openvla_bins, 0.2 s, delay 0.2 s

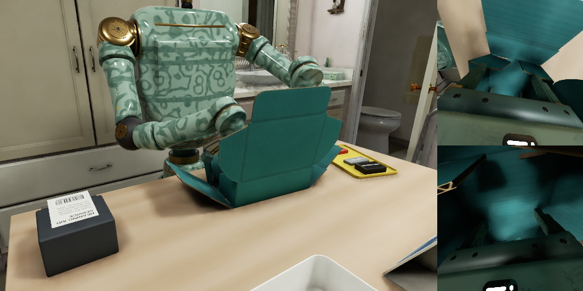R 88 98 798, 33 81 49, -52 -28 81, 99. L 207 5 839, -10 93 34, 43 35 -83, 97. Base. Camera 372, 0 -94 -33

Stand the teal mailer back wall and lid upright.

128 128 128 128 128 128 229 129 130 125 121 130 126 168 128 128 128
